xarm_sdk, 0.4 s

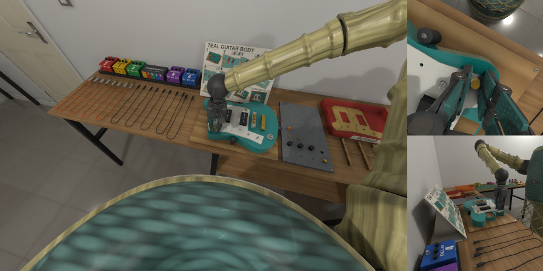R 568 5 79, 0 -1 -100, -3 100 -1, 19. Base. Head 7 55. Camera 122 8 635, 57 7 -82, 12 -99 0
arm.set_servo_cartesian([567.7, 5.4, 78.9, -179.7, -0.1, -178.0])
arm.set_gripper_position(148)
base.move(0.0, 0.0, 0.0)
head.move(6.8, 55.0)

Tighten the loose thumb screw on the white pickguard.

arm.set_servo_cartesian([567.0, 5.4, 78.9, -179.8, 0.0, -162.4])
arm.set_gripper_position(3)
base.move(0.1, 0.0, 0.0)
head.move(6.8, 54.9)
